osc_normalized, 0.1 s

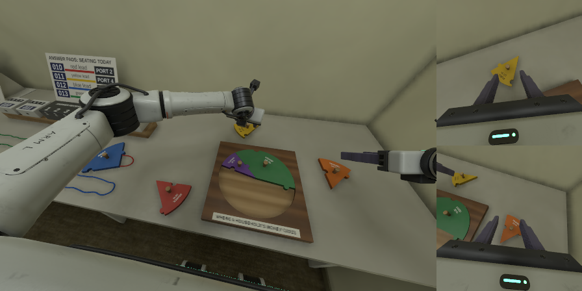R 503 -367 927, 67 12 -73, 18 -98 0, 60. L 674 -24 876, 63 -15 -76, -23 -97 0, 60. Base. Head 10 48. Camera 148 14 1290, 66 12 -74, 18 -98 0

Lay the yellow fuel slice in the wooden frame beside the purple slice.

[0.000, 0.000, 0.000, 0.000, 0.000, 0.000, 0.06, 0.080, -0.011, -0.047, -0.001, 0.010, -0.003, 0.06, 0.000, 0.000, 0.000, 0.000, 0.000]
